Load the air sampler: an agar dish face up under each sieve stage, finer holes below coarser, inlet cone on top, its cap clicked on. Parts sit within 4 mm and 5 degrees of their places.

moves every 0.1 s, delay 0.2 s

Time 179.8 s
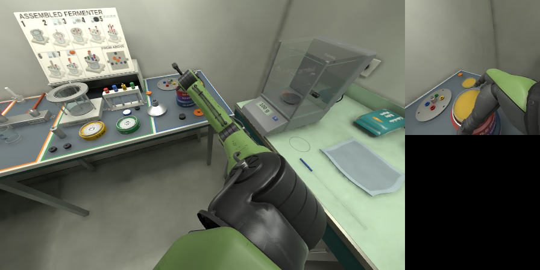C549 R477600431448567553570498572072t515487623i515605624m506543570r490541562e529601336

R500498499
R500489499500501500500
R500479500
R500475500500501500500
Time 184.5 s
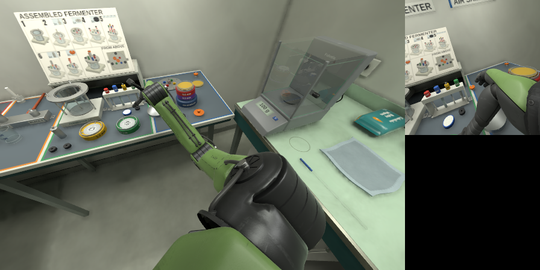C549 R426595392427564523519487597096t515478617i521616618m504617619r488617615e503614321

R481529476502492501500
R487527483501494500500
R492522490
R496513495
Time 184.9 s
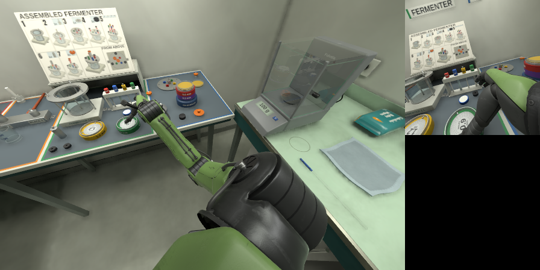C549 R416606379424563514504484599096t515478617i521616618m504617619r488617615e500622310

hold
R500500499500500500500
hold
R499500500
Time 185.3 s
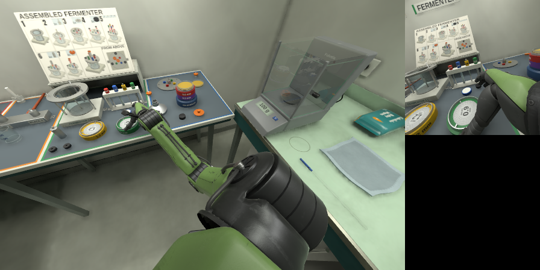C549 R414612376424564511501484599096t515478617i521616618m504617619r488617615e501624306

R492504502500499500500
R483510503500498500500
R480515503500497500500
R481517502500497500500
R487516502
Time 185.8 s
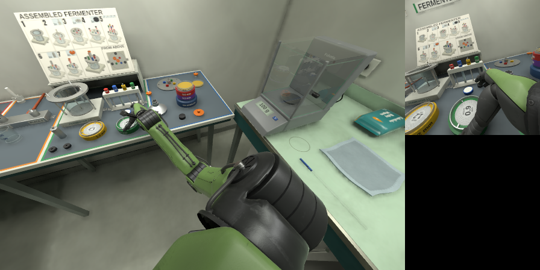C549 R410614377423564510500484599096t515478617i521616618m504617619r488617615e498623306

R492514501
R496512500500499500500
R497509499
R499505500
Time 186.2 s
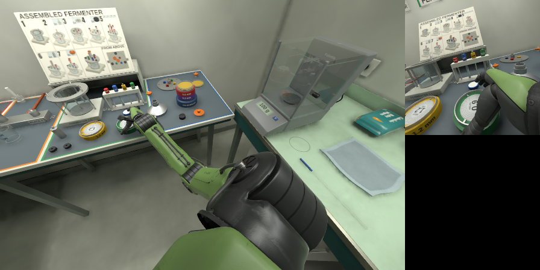C549 R404621377423564508497484599096t515478617i521616618m504617619r488617615e495623305

hold
hold
hold
hold
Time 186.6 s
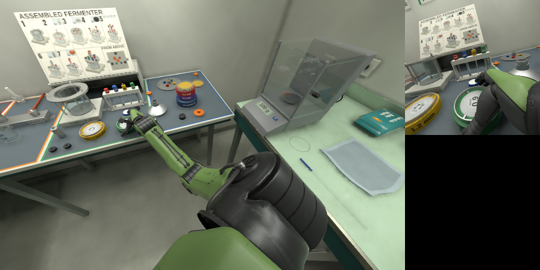C549 R404623377423564507496484599096t515478617i521616618m504617619r488617615e495623304

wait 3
Rt493500501m500492504r500492504
Rt494509505m500487503r499487504
Rt496517507m500487503r499487504
Rt499515505m500487502r500487503
Rt498514503m500487502r501487502
Rt497511502m500486501r501487502
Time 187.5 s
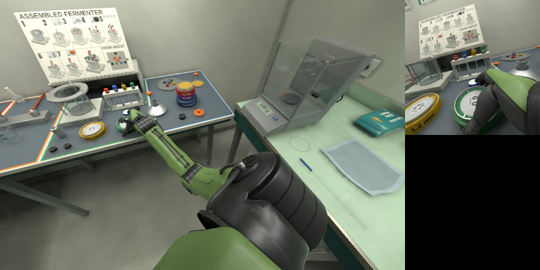C549 R404623377423564507496484599096t510482620i521616618m504608622r487606619e495623304

hold
Rm500491500r501491501
Rt497512503
R499501501
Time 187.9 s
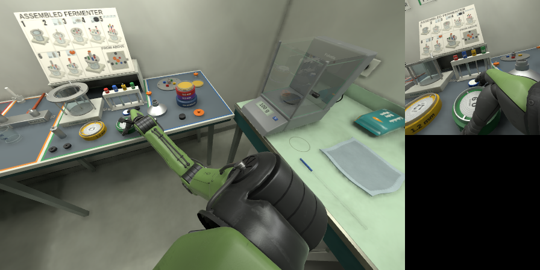C549 R404623378423564507496484599096t510484620i521616618m504604623r487601620e495623304

hold
hold
R497489501
R494477503
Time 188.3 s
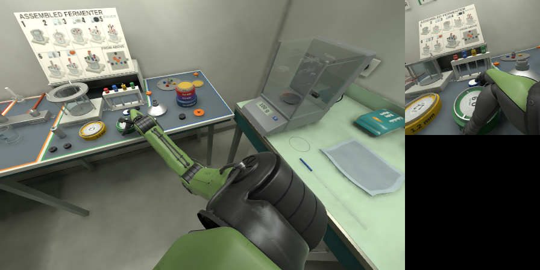C549 R403623378423564507496484599096t510485621i521616618m504606623r487602620e495623305

R488464505
R484459506
R479454507501499500500
R476453507501498500500
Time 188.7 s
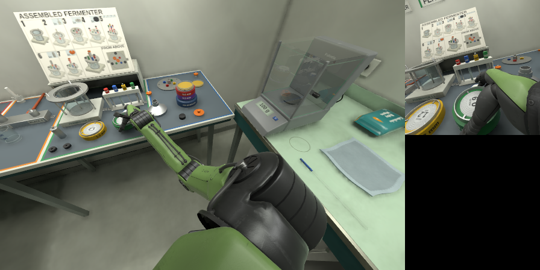C549 R401615379423564507496484599096t510485621i521616618m503606623r487602620e491620307

R476453506500498500500
R477452504500498500500
R479454502500498500500
R482459500500498500500
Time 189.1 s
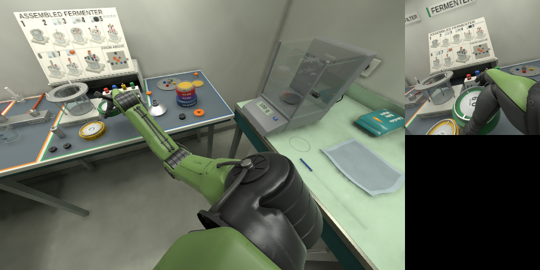C549 R391596381423564505494484599096t510485621i521616618m503606623r487602620e479608313

R486467500500498500500
R491476499
R496487499
hold
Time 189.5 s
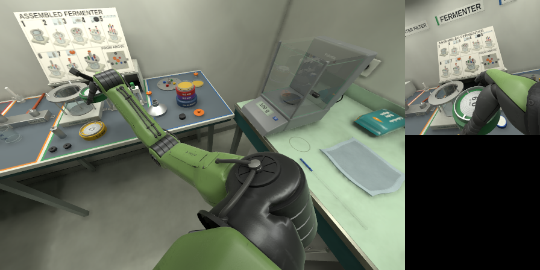C549 R384579382423564503491484598096t510485621i521616618m503606623r487602620e471595317

R500499500
hold
B500500499
B501500492
B503500479
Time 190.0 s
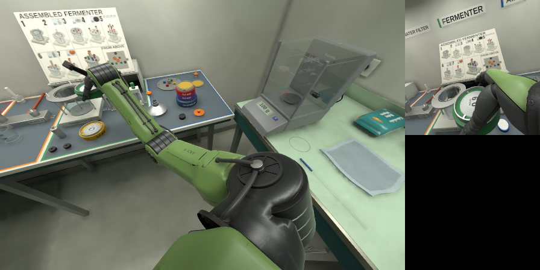C549 R382576382423564502490484598096t510485621i521616618m503606623r487602620e469593317

B505500464
R502500501 B507500450
R502500501 B508500439
B509499431
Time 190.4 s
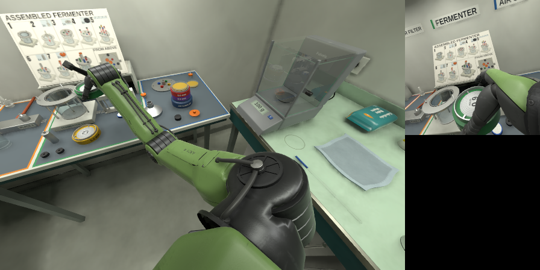C549 R382576382423564503490484598096t510485621i521616618m503606623r487602620e469593317

R501499500 B510499427
B510499425
B510499427
B509499432
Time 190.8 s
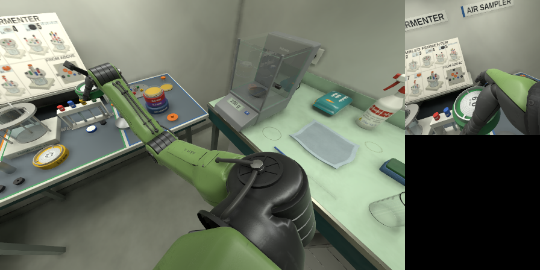C549 R383576382423564503490484598096t510485621i521616618m503606623r487602620e469593317

B508499441
B506500452
R500499499 B505500465
R499499499 B503500479
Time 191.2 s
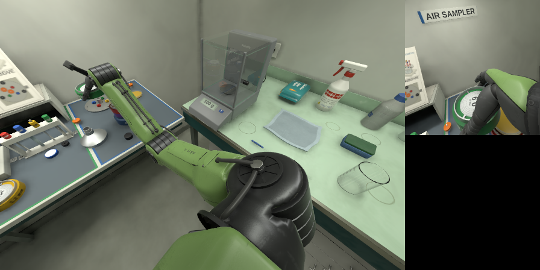C549 R383576382423563503490484598096t510485621i521616618m503606623r487602620e469593317

R499499499
R499499498
hold
hold
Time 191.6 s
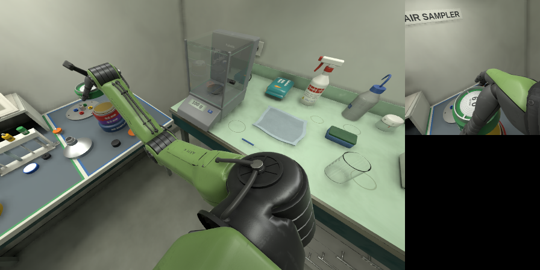C549 R382576382423563502490484598096t510485621i521616618m503606623r487602620e469593317

hold
R502512500
R504525500
R504532500
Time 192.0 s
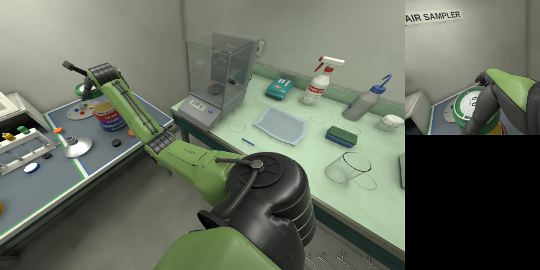C549 R382576382423563502490484598096t510485621i521616618m503606623r487602620e469593317

R504530501
R503527500
R501521500
R500515500
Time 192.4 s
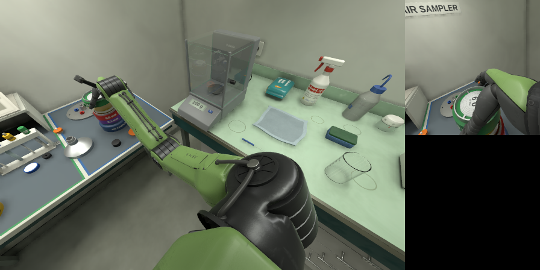C549 R384588382423564503491484598096t510485621i521616618m503606623r487602620e473600315

R500512499
R501510499
R501508500
R500505500
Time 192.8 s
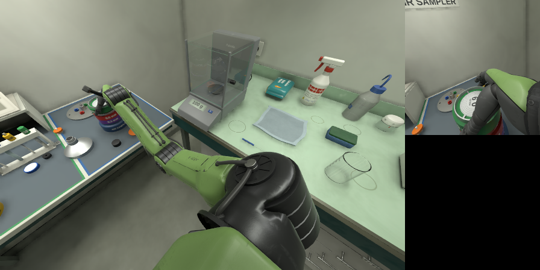C549 R384595382423564503491484598096t510485621i521616618m503606623r487602620e475603313

R500503500
R500502500
hold
hold
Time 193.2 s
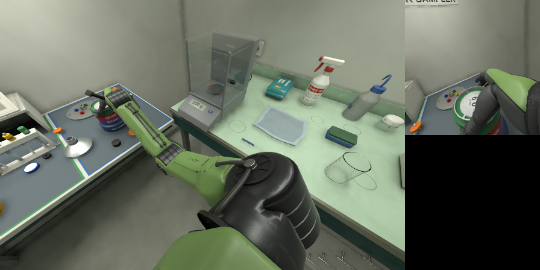C549 R384598382423563503491484598096t510485621i521616618m503606623r487602620e475604313

R501499499500500500500
hold
hold
R500500500t498508502m500493501r501494501
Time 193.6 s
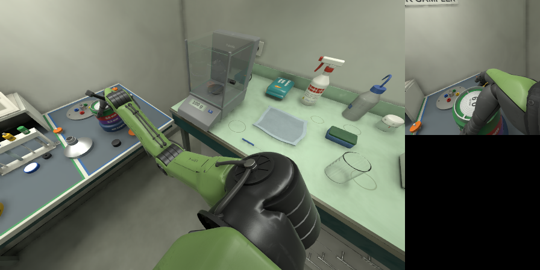C549 R384598382423563503491484598096t510485621i521616618m503606623r487602620e475604313

Rt499503501m500498500r500498500
Rt500499500m500501500r500501500
Rt500498498i500503498m500502498r500502500
Rt500497498i500504497m500503498r500502500
Rt500498498i500505496m500503497r500502500
Rt501490495i500510491m500512493r501512495
Rt506483489i500508493m500515491r501526484
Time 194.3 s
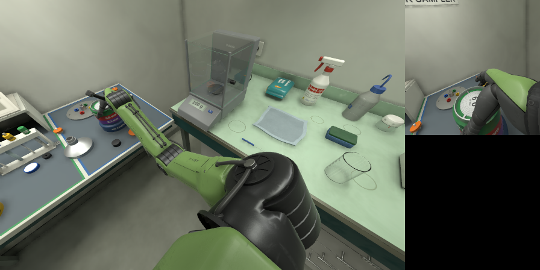C549 R384598382423563503491484598096t510482619i521619616m503609621r486605619e475604313

Rt504485490i500507494m501513493
Rt507492493m501510494r500513490
Rt501498497m501507496r500503497
Rm500505497
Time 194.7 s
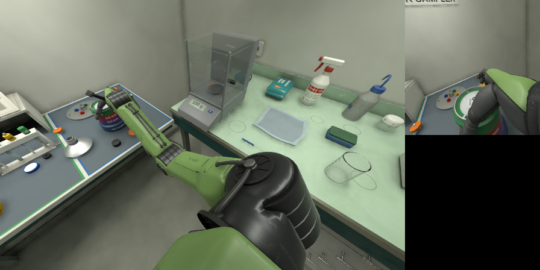C549 R384598382423563503491484598096t514466610i521628608m503623613r487628607e475604313

Rt498499498
R500493500t499499498
R500480500499500500500
R499470500497501500500
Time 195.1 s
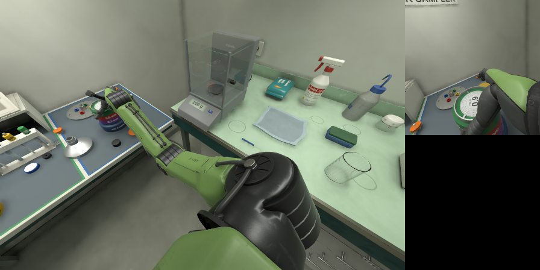C549 R384598382423563503491484598096t515464607i521629607m504630609r487631604e475604313

R499468501494502499500
R500474501492503498500
R500482500491503497500
R500491500493502498500
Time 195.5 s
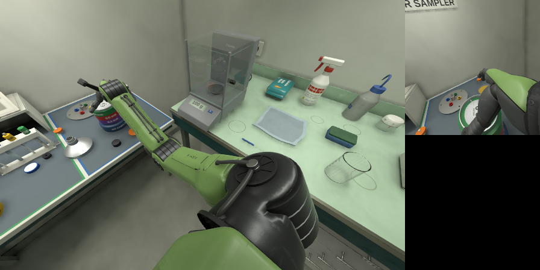C549 R384588382423564501492489599096t515464606i521629607m504630608r487631604e472599315

R500496500
hold
R500500500500500500500
R500500500
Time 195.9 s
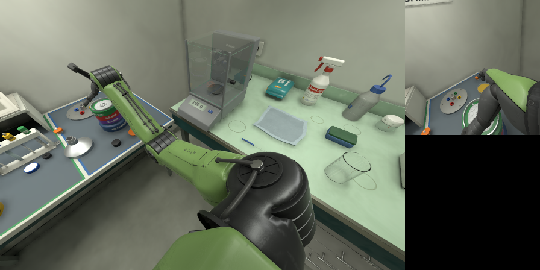C549 R384583382425566498495498600096t515464606i521629607m504630608r487631604e470593318

Rt501501501i500499501m500499500
Rt500505505i498494506m500481506r500491505
Rt501512511i496487512m500442501r500458511
Rt499518514i495484513m501423478r501420489
Rt500518511i496482510m502438462r502424465
Rt503513506i498487506m502471468r505455456
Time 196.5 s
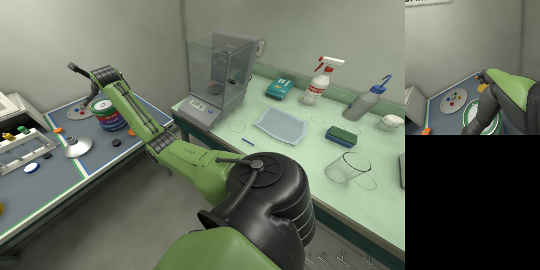C549 R384583382425566498495498600096t515468611i519624613m504606615r487616611e470593318

Rt500507503
Rm500498494
Rm500499497r500500494
hold
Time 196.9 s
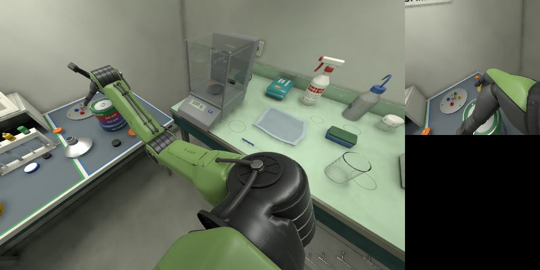C549 R384583382425566498495498600073t517487623i515605624m506545578r490540572e470593318

B503500499
B513500495
B528500489
B543499482
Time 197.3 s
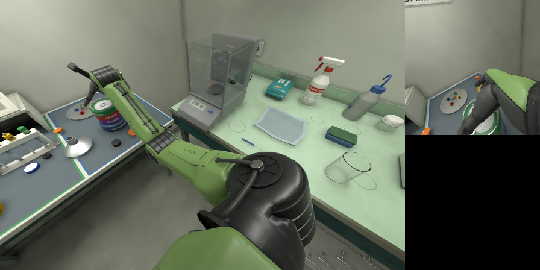C549 R384583382425566498495498600072t515488623i515605624m506544575r490540566e469593318

B553499477
R499502502 B559499476
B562499476
B560499476
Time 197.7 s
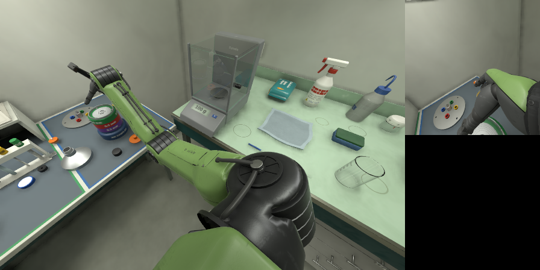C549 R384583382425566498495498600072t515488623i515605624m506544575r490540566e470593318

B554499478
B545499482
R501498498 B533499487
R501498498 B518499493
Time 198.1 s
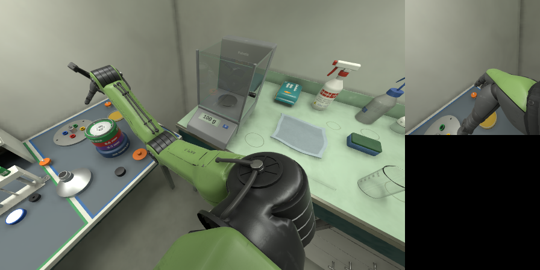C549 R384584382425566498495498600072t515488623i515605624m506544575r490540566e470593317

R502498498500500500500
hold
hold
hold
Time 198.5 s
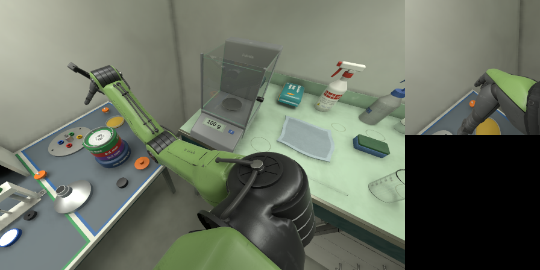C549 R384584382425566497495498600072t515488623i515605624m506544575r490540566e470593317

hold
hold
hold
R502509500 B500500500
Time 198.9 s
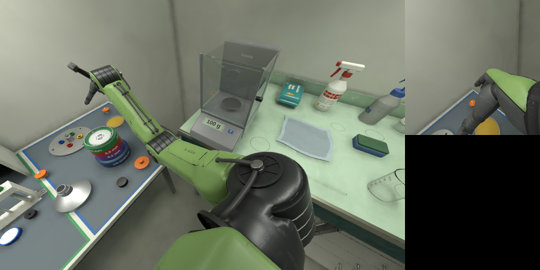C549 R384583382425566497495498600072t515488623i515605624m506544575r490540566e470593317

R504521502500501500500
R507531502
R509535502500501500500
R511541501500502500500
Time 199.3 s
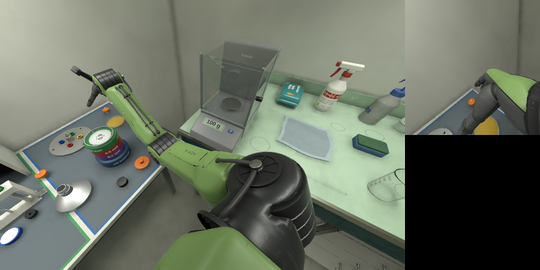C549 R385587382425566498496498600072t515488623i515605624m506544575r490540566e471595317

R513542500
R513540498500502500500
R513536498
R510528498
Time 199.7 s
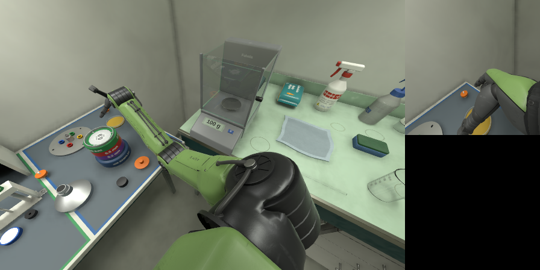C549 R390604383425566500498498600072t515488623i515605624m506544575r490540566e477605314

R508520499500501500500
R504510499
hold
hold
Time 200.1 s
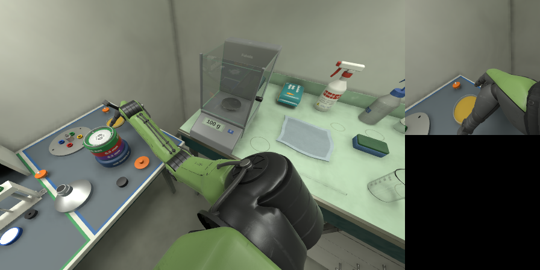C549 R394616382425566501499498600072t515488623i515605624m506544575r490540566e483612311

R500500500
R499501500
R494504503
R488507505500499500500
R486511505
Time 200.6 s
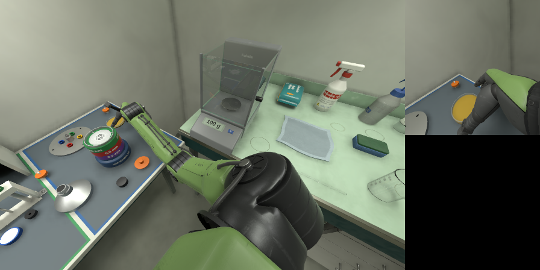C549 R394617382425566501500498600072t515488623i515605624m506544575r490540566e483612311

R487513504500498500500
R490513502
R493511501500499500500
R497510500
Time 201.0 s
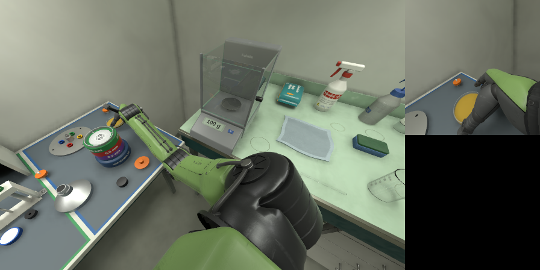C549 R389621384425566499498499600072t515488623i515605624m506544575r490540566e480609312

R498507500
R499504500
hold
hold
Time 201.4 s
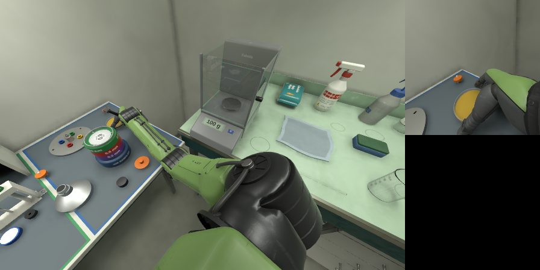C549 R387625384425566499497499600072t515488623i515605624m506544575r490540566e479608312

Rt501504501i500496501
Rt501511501i500488501
Rt500511501i500488501
Rt500511500i500490499
Rt500504501i500500501m500500499
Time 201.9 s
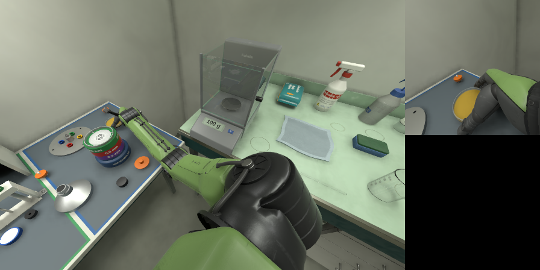C549 R387626384425566499497499600064t515493624i515599626m506544575r490540566e479608312

Rt500508502i500496502m500500497r500500498
Rt499511502i500490503r500500497
Rt499510501m500500497
Rt499510501i500488501m500500497r500500497
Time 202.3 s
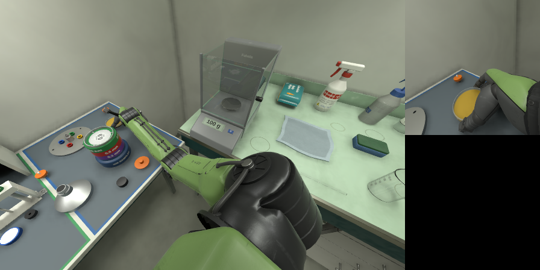C549 R387626384425566499497499600058t516498625i515597626m506544574r490540566e479608312

Rm500500497r500500497
Rt500511501i501490501m500500497
R500498500m500500497r500500497
R500488498
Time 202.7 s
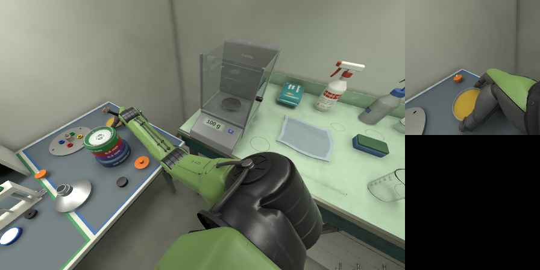C549 R387626384425566499497499600056t515498625i515595626m506544570r490540561e479608312

R499475495500499500500m500500497r500501497
R499463489500498500500
R500457482500497500500m500500497r500501498
R502455475500497500500
